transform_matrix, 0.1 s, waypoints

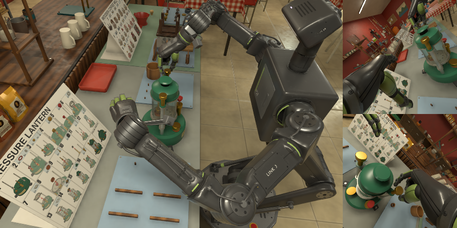R 467 -74 271, 0 -2 -100, 99 17 0, 6, tips -2 32 124, 31 61 125, 7 45 70, -10 42 63, -21 40 57. L 564 188 244, 13 -35 -93, -36 85 -37, 96, tips 15 24 116, 21 -118 117, 4 -118 118, -12 -119 114, -28 -114 95. Base. Camera 411 702 808, 3 -71 -71, -99 -9 5
right matrix: -0.172 0.985 -0.002 0.467 0.985 0.172 -0.017 -0.074 -0.016 -0.005 -1.000 0.271; gripper: 0.006; thumb: -0.002 0.032 0.124; index: 0.031 0.061 0.125; middle: 0.007 0.045 0.070; ring: -0.010 0.042 0.063; little: -0.021 0.040 0.057
left matrix: -0.924 -0.361 0.129 0.564 -0.383 0.854 -0.352 0.188 0.016 -0.375 -0.927 0.244; gripper: 0.096; thumb: 0.015 0.024 0.116; index: 0.021 -0.118 0.117; middle: 0.004 -0.118 0.118; ring: -0.012 -0.119 0.114; little: -0.028 -0.114 0.095
base: 0.000 0.000 0.000

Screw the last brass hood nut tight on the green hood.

right matrix: -0.172 0.985 -0.002 0.467 0.985 0.172 -0.017 -0.074 -0.016 -0.004 -1.000 0.272; gripper: 0.000; thumb: 0.011 0.041 0.124; index: 0.025 0.049 0.122; middle: 0.007 0.045 0.069; ring: -0.010 0.042 0.062; little: -0.021 0.040 0.056
left matrix: -0.922 -0.364 0.132 0.564 -0.387 0.854 -0.347 0.189 0.013 -0.371 -0.928 0.244; thumb: 0.016 0.024 0.116; index: 0.021 -0.118 0.116; little: -0.028 -0.116 0.093
